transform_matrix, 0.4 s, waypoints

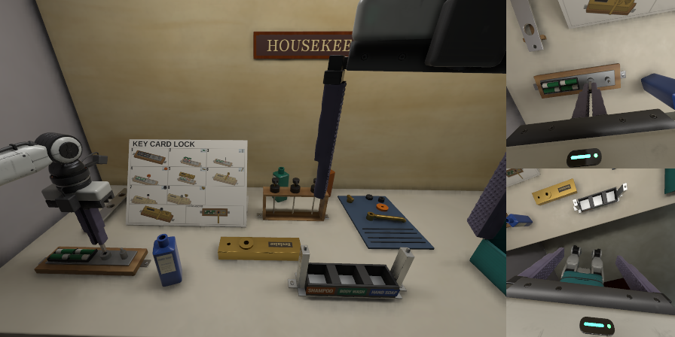R 373 -11 393, 0 0 -100, 0 -100 0, 128. L 361 593 93, 0 0 -100, 40 -91 0, 7. Base. Camera 153 39 519, 80 38 -45, 43 -90 0
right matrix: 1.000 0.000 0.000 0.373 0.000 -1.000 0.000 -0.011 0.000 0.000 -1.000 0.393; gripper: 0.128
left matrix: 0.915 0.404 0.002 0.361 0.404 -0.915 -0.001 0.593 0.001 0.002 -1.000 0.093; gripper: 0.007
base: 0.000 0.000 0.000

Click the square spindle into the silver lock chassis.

left matrix: 0.914 0.405 0.001 0.358 0.405 -0.914 -0.001 0.592 0.001 0.002 -1.000 0.072; gripper: 0.000
